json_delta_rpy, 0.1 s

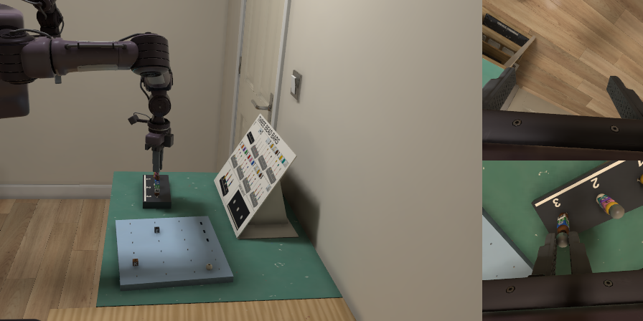R 498 -139 132, 0 0 -100, 75 66 0, 14. L 351 374 320, 0 0 -100, 0 100 0, 110. Base. Camera -267 -1477 764, 59 72 -36, 79 -61 8

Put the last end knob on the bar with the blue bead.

{"right": {"position": {"x": 0.2, "y": 0.3, "z": -2.9}, "grip": 0.00}}
